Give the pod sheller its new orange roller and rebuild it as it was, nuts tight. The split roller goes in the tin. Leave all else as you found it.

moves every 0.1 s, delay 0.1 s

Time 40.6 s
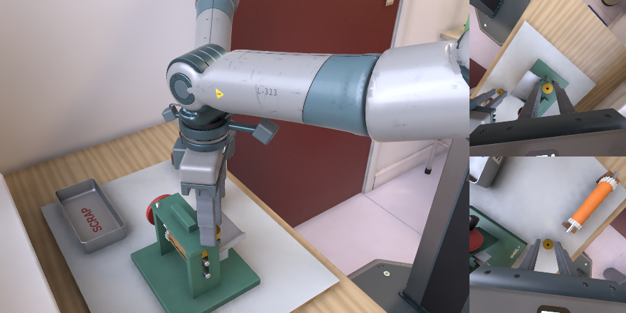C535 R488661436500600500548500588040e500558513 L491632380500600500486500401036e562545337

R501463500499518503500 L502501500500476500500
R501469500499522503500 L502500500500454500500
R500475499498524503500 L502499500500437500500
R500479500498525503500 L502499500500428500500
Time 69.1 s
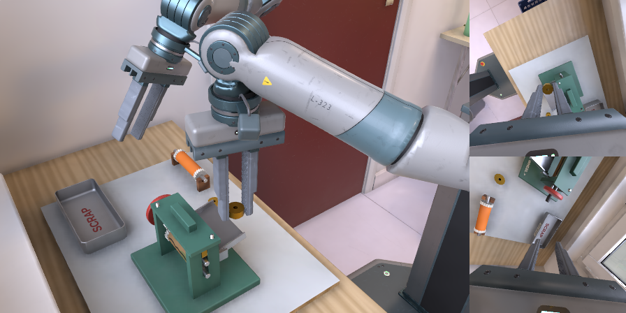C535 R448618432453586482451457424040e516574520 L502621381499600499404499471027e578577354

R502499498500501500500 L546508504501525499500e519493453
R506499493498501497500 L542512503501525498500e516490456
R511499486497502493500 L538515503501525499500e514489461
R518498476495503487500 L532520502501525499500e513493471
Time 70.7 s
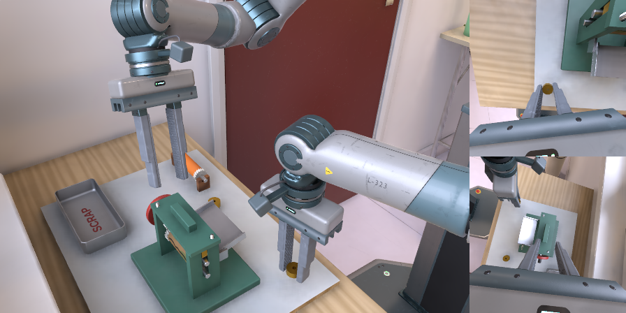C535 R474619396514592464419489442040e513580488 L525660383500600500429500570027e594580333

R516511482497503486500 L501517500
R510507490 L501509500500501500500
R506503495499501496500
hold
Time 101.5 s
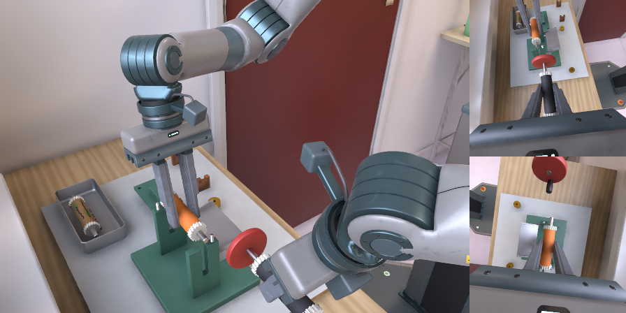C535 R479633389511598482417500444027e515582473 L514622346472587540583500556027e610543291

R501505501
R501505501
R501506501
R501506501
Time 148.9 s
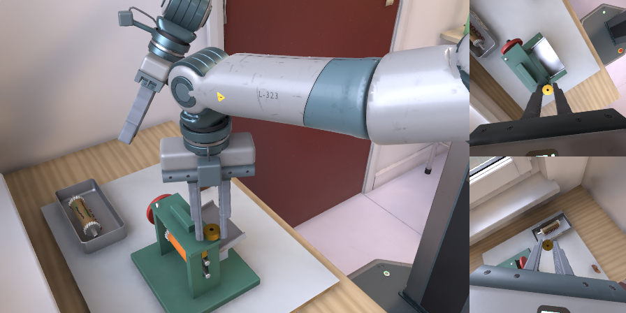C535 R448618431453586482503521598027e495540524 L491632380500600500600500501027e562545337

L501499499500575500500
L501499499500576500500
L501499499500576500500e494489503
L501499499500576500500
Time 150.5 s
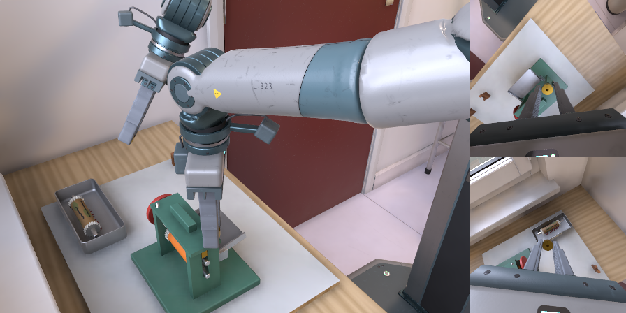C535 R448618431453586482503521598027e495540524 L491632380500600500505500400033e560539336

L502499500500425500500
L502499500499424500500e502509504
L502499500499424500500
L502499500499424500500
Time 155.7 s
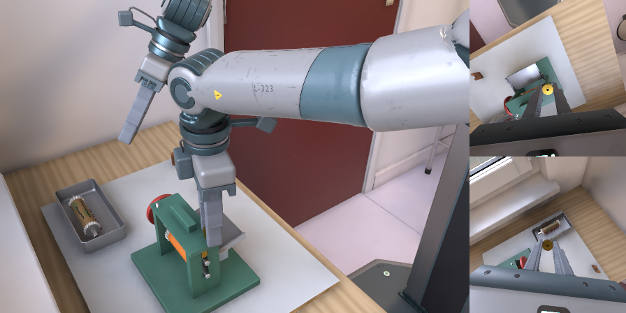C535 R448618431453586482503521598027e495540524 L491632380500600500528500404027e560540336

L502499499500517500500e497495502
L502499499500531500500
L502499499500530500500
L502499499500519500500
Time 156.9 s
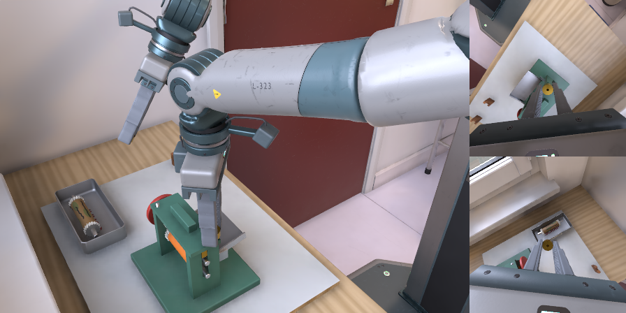C535 R448618431453586482503521598027e495540524 L491632380500600500480500402028e559538336

hold
hold
L502499499500501500500
hold
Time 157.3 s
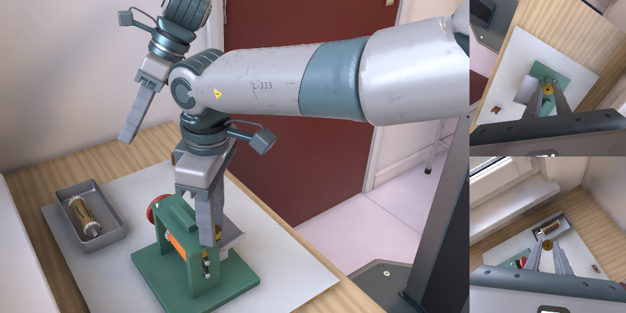C535 R448618431453586482503521598027e495540524 L491632380500600500469500405027e559538336

hold
hold
L502499499500500500510
hold
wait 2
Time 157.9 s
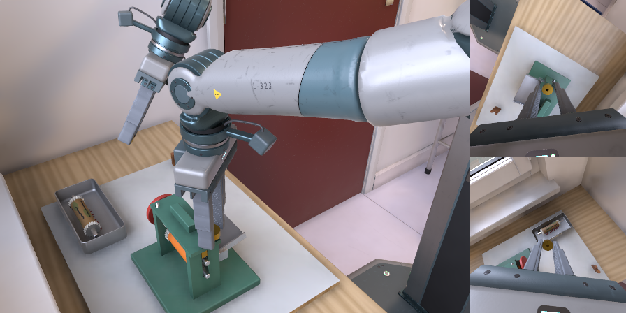C535 R448618431453586482503521598027e495540524 L491633379500600500469500405037e559538336

R503499498501498500500 L501494501
R506500493504495498500 L501486501
R509500485507490497500 L502475500
R513501478510486495500 L503466498499500501500
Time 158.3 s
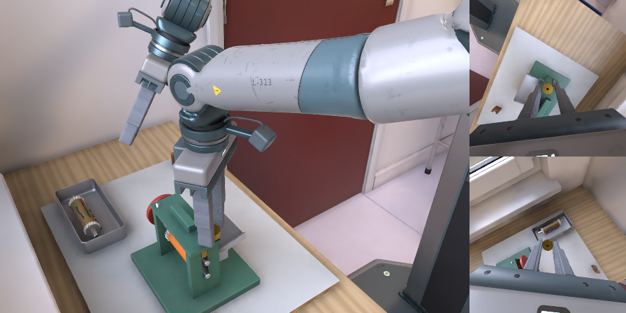C535 R449619430454587483500519598027e494540524 L491630380500600500469500405037e559537336

R516501473512482493500 L508464493499500503540e502477481
R517502470513480492500 L515469488498500505540
R518501469512479492500 L525478478498500509529
R518501469512479492500 L535487471497500512500
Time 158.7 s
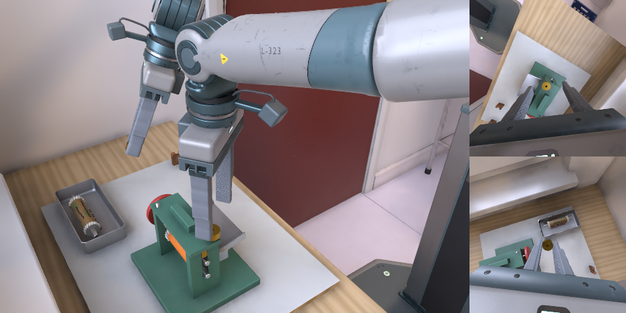C535 R454620421465593487479506598027e489539511 L494620376495600498469497405080e562529326

R518501469511479491500 L543493464496500515500
R519501470511479491500 L547495460496500517500
R518501469510478491500 L549495458495500518500
R518501470509478491500 L550495458495500518500
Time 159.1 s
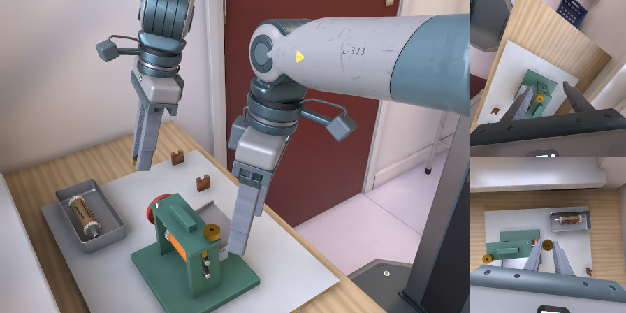C535 R458621412476597491460499592027e487538502 L505618366480598494470488405080e572528312

R518502471508478490500 L548495460495500517500
R517503472507478490500 L545496463496500516500
R515507476507478490500 L538496469497500514500
R512514483506478490500 L530497477498500510500
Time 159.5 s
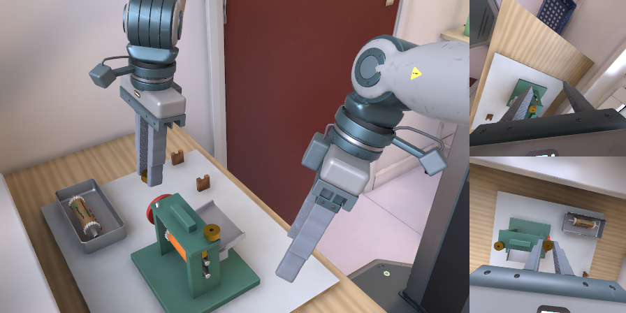C535 R464622402490599496436496577027e485537487 L521617352460591489474477406080e595530293

R509518490505481491500 L519497485498500507500
R505519496503486493500
R503515500501491496500 L505499498
R501509502 L502499500
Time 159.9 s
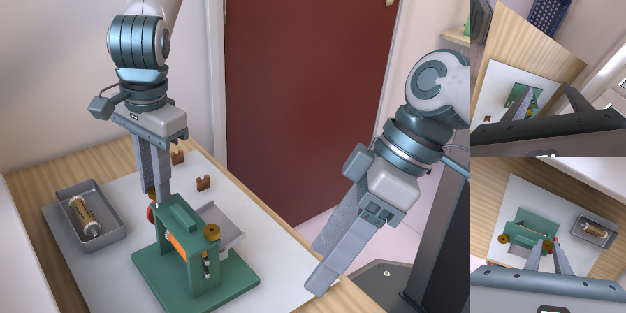C535 R466628399499600500423499564027e486539480 L526616348454588487475474407080e602531290

hold
hold
R501499500501500500500
hold
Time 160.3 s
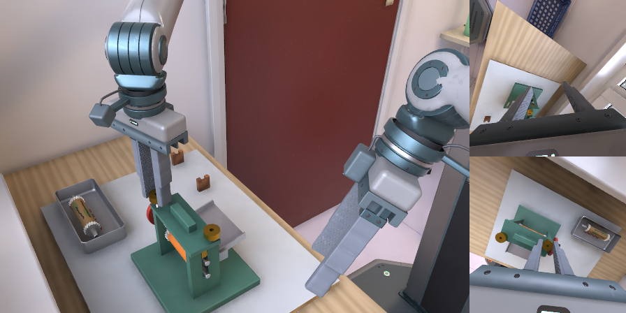C535 R466629399500600500422500563027e486540480 L526616348454588487475474407080e602531289

hold
hold
hold
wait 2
R501499502 L501499501
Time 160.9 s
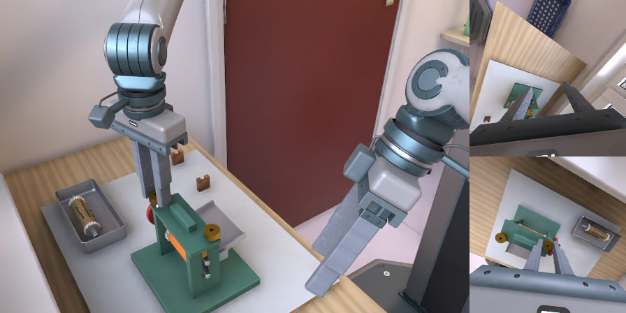C535 R466629399500600500422500563027e486540479 L526616348454588487475474407080e602531289

hold
hold
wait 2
R501501501
R500503501
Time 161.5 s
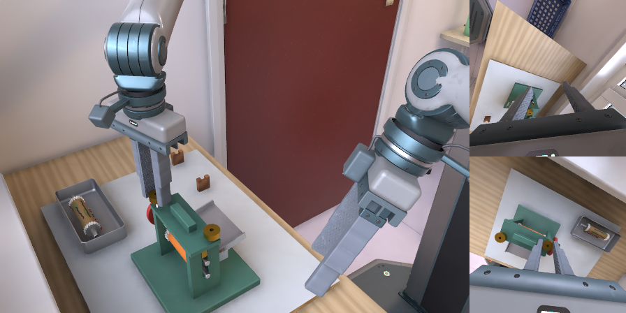C535 R466629400500600500422500563027e486540480 L526616348454588487475474407080e602531290

R500505501
R500505501499504500500
R501503501499523500500e501503497
R501501500499546500500
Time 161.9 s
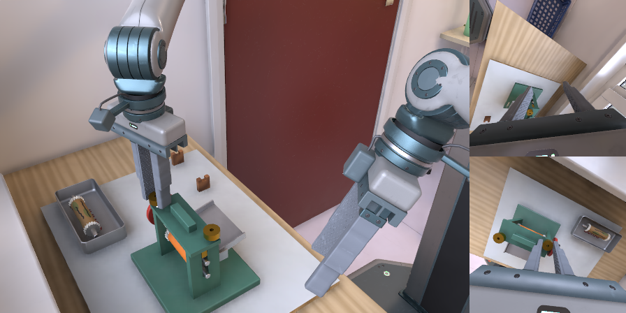C535 R466631400500600500423500564027e486540479 L526616348454588487475474407080e602531290

R501501500500563500500
R501501500500572500500
R501501500500575500500
R501501500500576500500
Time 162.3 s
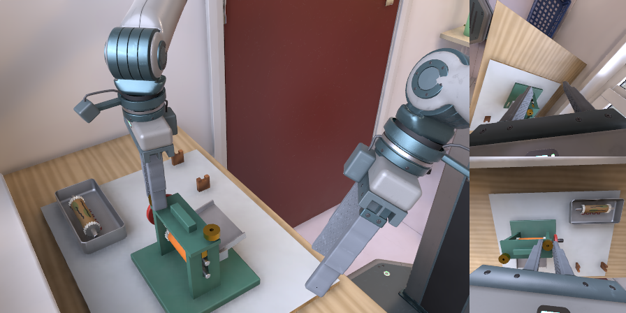C535 R466631400500600500479500598027e487543480 L526616348454588487475474407080e602531290

R501501500500576500500e505511497
R501501500499576500500
R501501500499576500500
R501501500499577500500
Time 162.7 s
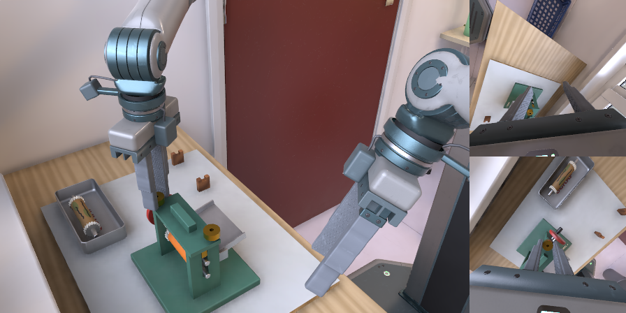C535 R466631400500600500558500581027e489547480 L526616348454588487475474407080e602531290

R501501500499577500500
R501500500499577500500
R500500500499576500500
R500500500500576500500e508515496
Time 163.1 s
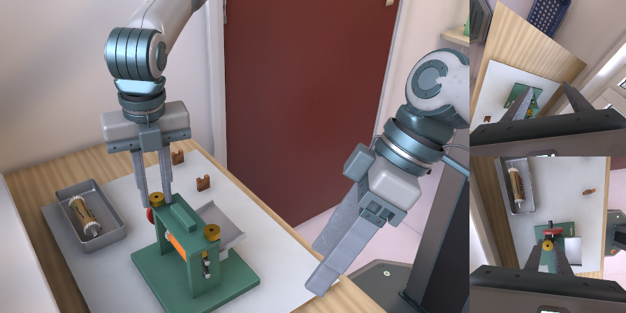C535 R466631400500600500598500522027e491551480 L526616348454588487475474407080e602531290

R500500500500576500500
R500500500499577500500
R500500500499577500500
R500500500499576500500e510516495
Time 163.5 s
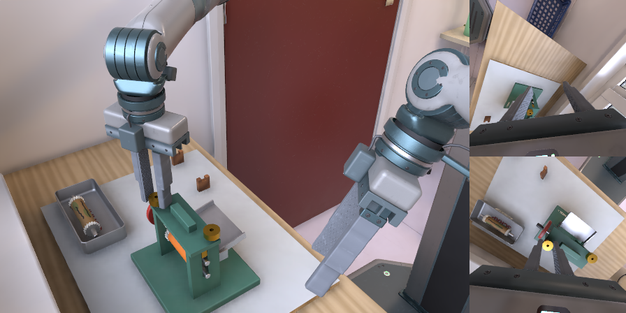C535 R466631400500600500582500442027e493556480 L526616348454588487475474407080e602531290

R500500500499576500500
R500500500499576500500
R500500500499577500500
R500500500500577500500
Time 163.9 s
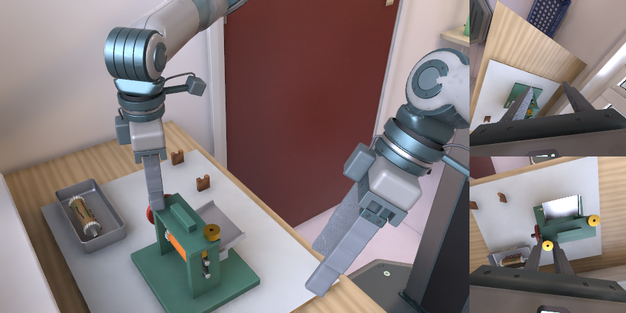C535 R466631400500600500512500401027e497561479 L526616348454588487475474407080e602531290

R500500500500577500500e514518491
R500500500499576500500
R500500500499576500500
R500500501500573500500
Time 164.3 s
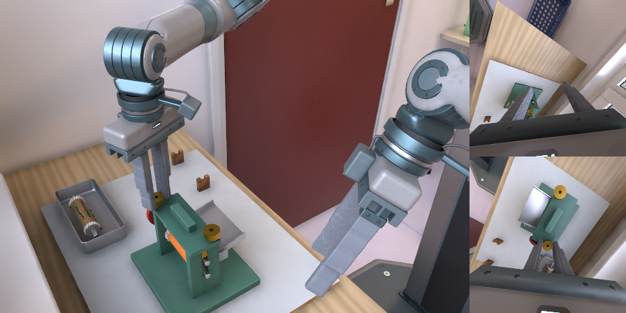C535 R466631400500600500435500424027e501567477 L526616348454588487475474407080e602531290

R500500501500554500500
hold
hold
hold
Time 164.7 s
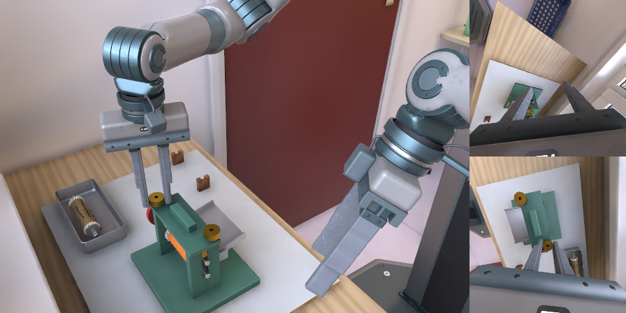C535 R466631400500600500402501479027e506572475 L526616348454588487475474407080e602531290

hold
hold
R500500501500477501510e492491503
R499499501500454501507
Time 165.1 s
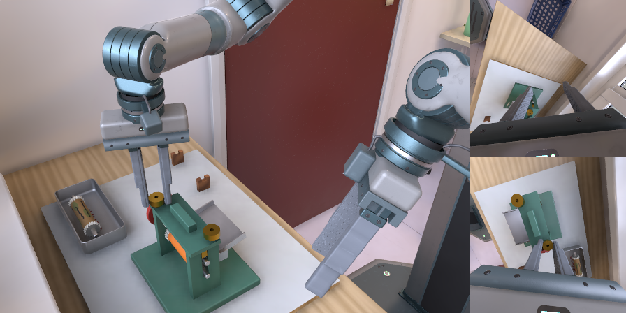C535 R466631400501600500402501482027e506573474 L526616348454588487475474407080e602531290

R499498501500435501500
R500498501500428500500
R501498501500426500500
R501499501500425499500e484479504
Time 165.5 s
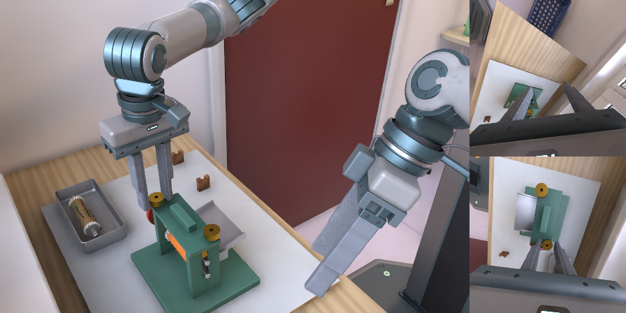C535 R465631400499600500427500431034e502568477 L526616348454588487475474407080e602531290

R501499500500425499500
R501499501500425500500
R501499501500425500500
R501499501500425500500
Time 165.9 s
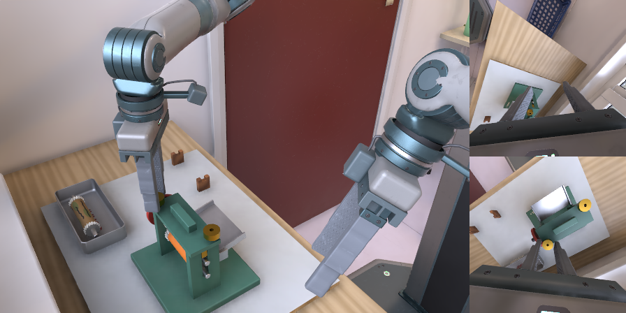C535 R465632400500600500511500401034e496561480 L526616348454588487475474407080e602531290

R501499501500425500500e489481499
R501499500500425500500
R501499501500425500500
R501499501500425500500
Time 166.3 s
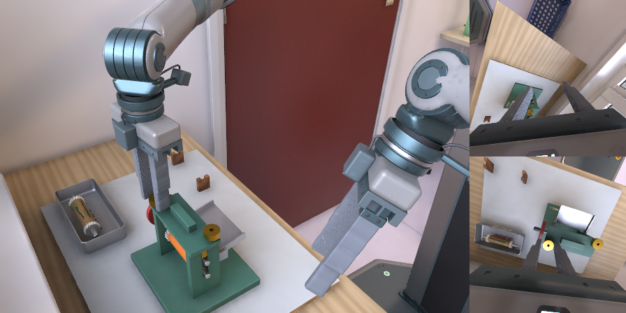C535 R465631400500600500581500441034e493555480 L526616348454588487475474407080e602530290

R501499501500424500500
R502498500500424500500
R502499500500424500500
R501498500500425500500e492484496
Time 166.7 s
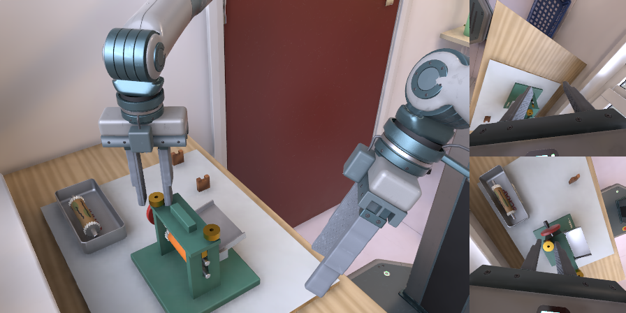C535 R465632400500600500600500509034e491552481 L526616348454588487475474407080e602530290

R501499501500425500500
R500498501500425500500
R501499501500425500500
R501499500500425500500
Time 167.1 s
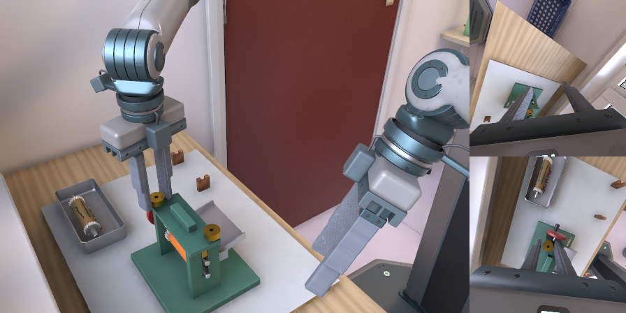C535 R465632400500600500561500580034e489547480 L526616348454588487475474407080e602531290

R501499501500425500500
R501498501499424500500e495488496
R501499501499424500500
R501499501500428500500
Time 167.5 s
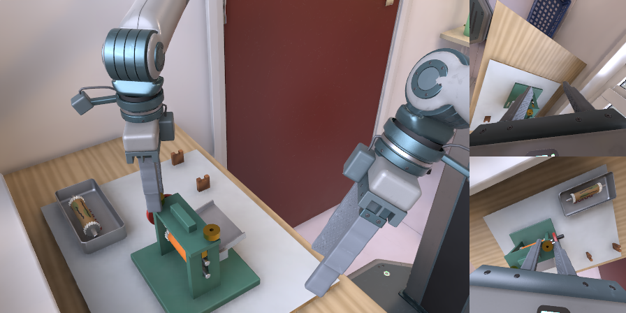C535 R465631400500600500483500598034e487543480 L526616348454588487475474407080e602531290

R502499500500446500500
R503499499500466500500
hold
R502498499500497500489
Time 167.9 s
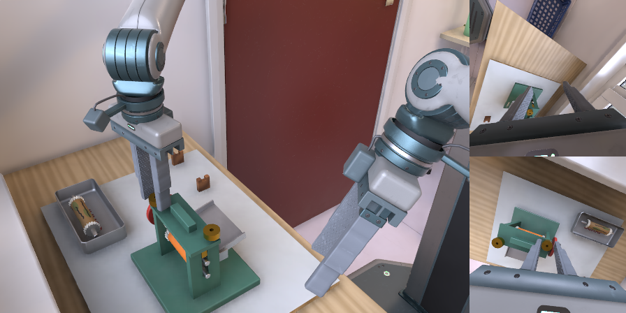C535 R465632400500600500426500568034e486540479 L526616348454588487475474407080e602530290

R501499500500521500500
R501499500500545500500e502505498
R501499500500563500500
R501499500500572500500
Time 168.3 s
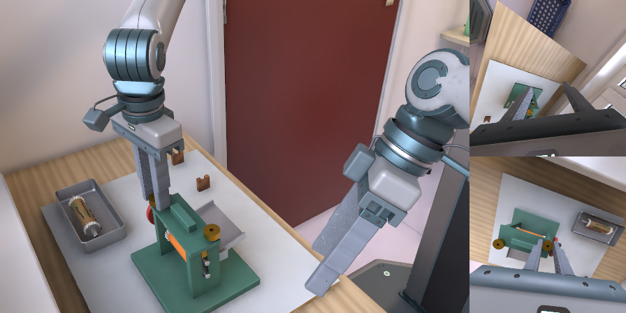C535 R466632400500600500436500577027e486541479 L526616348454588487475474407080e602531290

R501499500500575500500
R501499500500576500500
R501499500500576500500
R501499500500576500500e505511498
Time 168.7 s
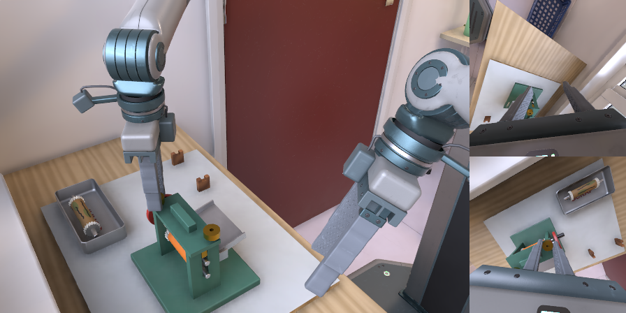C535 R466632400500600500511500599027e488545480 L526616348454588487475474407080e602531290

R501499500500576500500
R501499500500576500500
R501499500500576500500
R501499500500576500500
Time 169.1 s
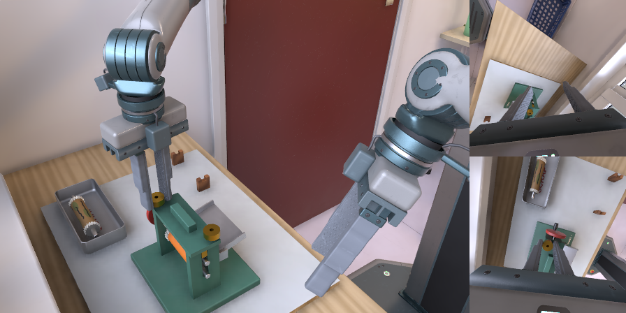C535 R466632400500600500581500559027e489548480 L526616348454588487475474407080e602531290

R501499500500576500500
R501499500500576500500e508514496
R501499500500576500500
R501499500500576500500
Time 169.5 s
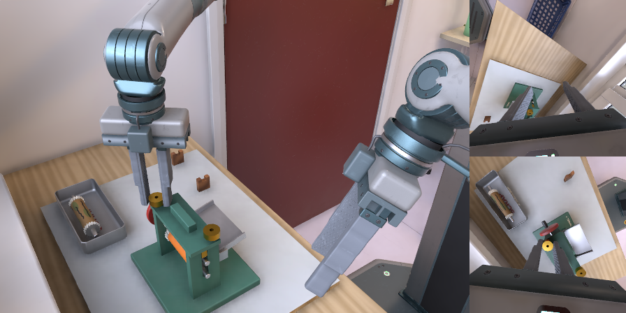C535 R466632400500600500595500470027e493554480 L526616348454588487475474407080e602530290

R501499500500576500500
R500499500500576500500
R500499500500576500500e510516494
R500499500499576500500
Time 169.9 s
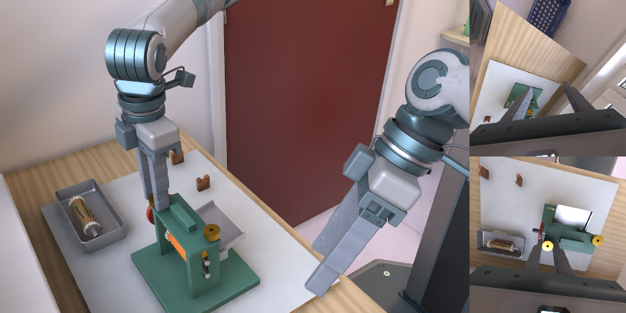C535 R466632400500600500551500414027e495559480 L526616348454588487475474407080e602531290

R500499500499576500500
R500498500500576500500
R500498500500576500500e513517491
R500498500500576501500
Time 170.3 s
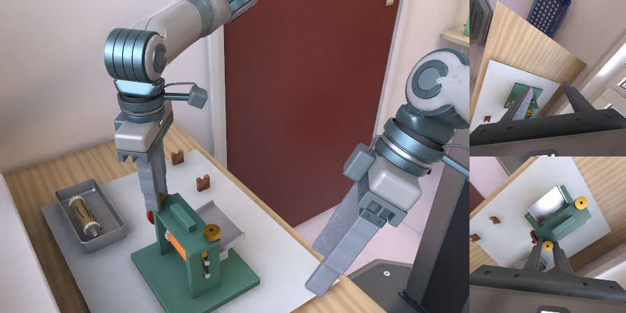C535 R466632400500600500471500404027e499564478 L526616348454588487475474407080e602531290

R500498500500576501500
R500499500500572501500
R500499500500553500500e511512491
R500499500499531500500
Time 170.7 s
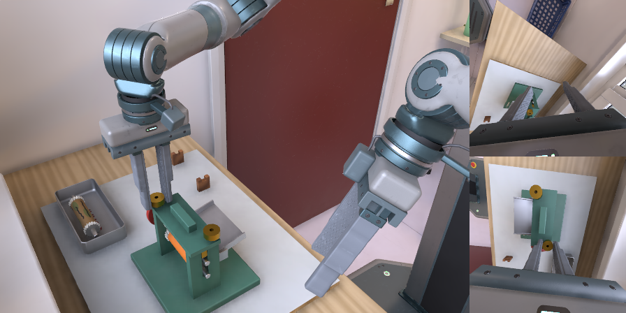C535 R466632400500600500410500457027e504570476 L526616348454588487475474407080e602531290

hold
hold
hold
hold
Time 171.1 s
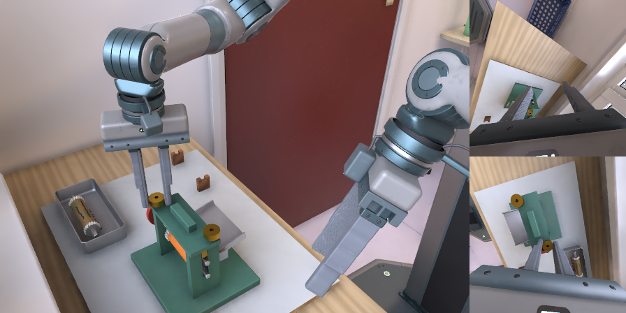C535 R466632400500600500402500483027e505572475 L526616348454588487475474407080e602531290

R500498501500476501510
R499498501500453501506
R499499502500434501500
R501499502500428500500e484479506
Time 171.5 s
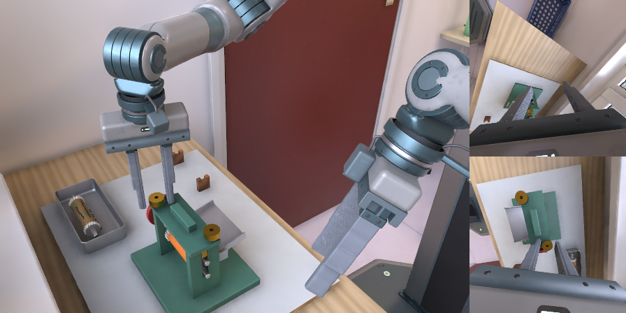C535 R465632400500600500407500464033e504571476 L526616348454588487475474407080e602531290

R501499502500426500500
R502499501500425500500
R501499501500425500500
R501499500500425500500
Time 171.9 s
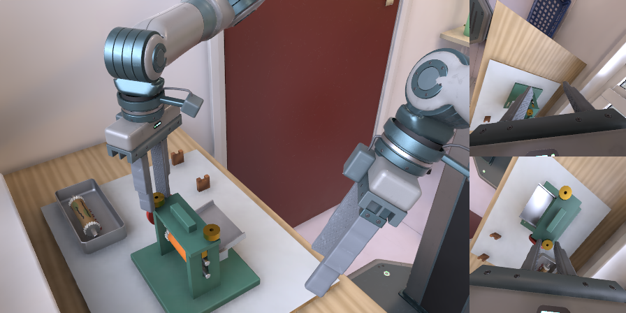C535 R465632400500600500460500408033e499565479 L526616348454588487475474407080e602530290

R501499500501425500500e487480500
R501499501500425500500
R501499501500425500500
R501498501500425500500
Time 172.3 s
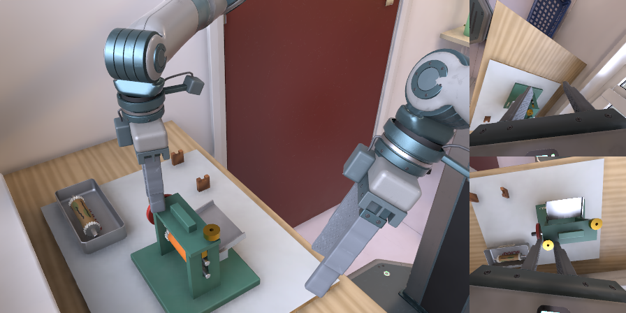C535 R465632400500600500550500413033e494557480 L526616348454588487475474407080e602531290

R501499501500424500500
R501498501500424500500
R501499500500424500500e491483496
R501499500500425500500
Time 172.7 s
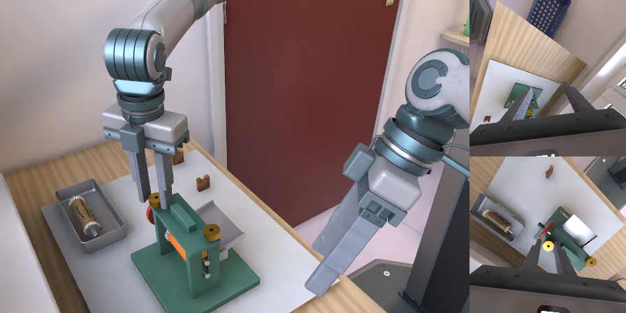C535 R465632400500600500595500468033e492554481 L526616348454588487475474407080e602531290

R501499500500425501500
R501499501500425500500
R501498501500425500500
R501499501500425500500
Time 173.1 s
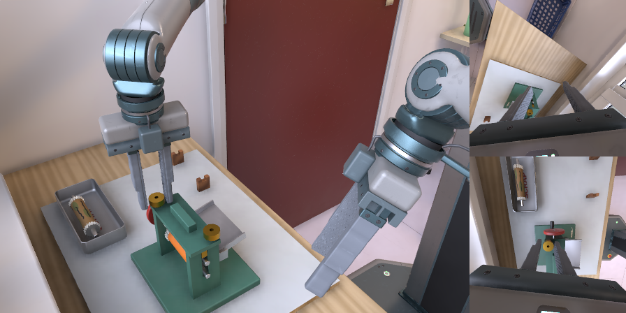C535 R465632400500600500587500548033e490549480 L526616348454588487475474407080e602530290

R501499501500425501500
R501499500500425500500e494486496
R502499501500424500500
R501498500500424500500
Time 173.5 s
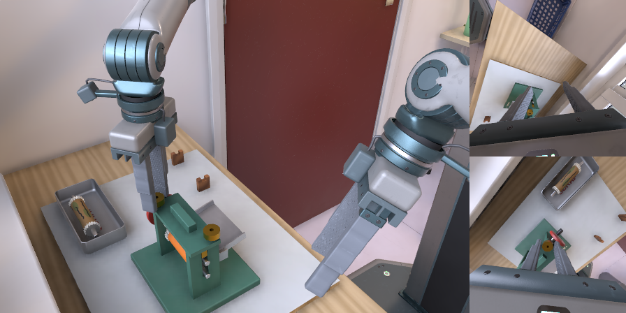C535 R465632400500600500524500597033e488545480 L526616348454588487475474407080e602531290

R501499501500424500500
R501498500500428500500
R502499500500446500500
R502499500500466500500
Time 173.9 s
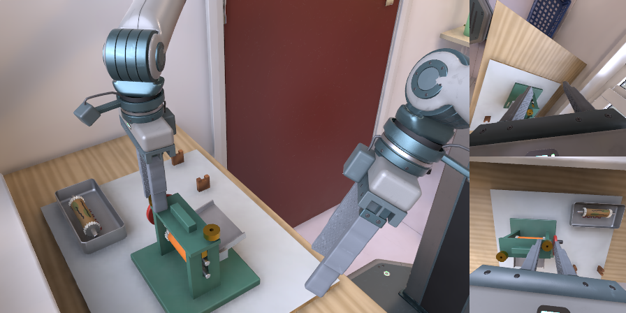C535 R465632400500600500437500578033e486541479 L526616348454588487475474407080e602531290

R502499499
R502499500500497500489
R502499500500521500500
R501499500500545500500e502504498
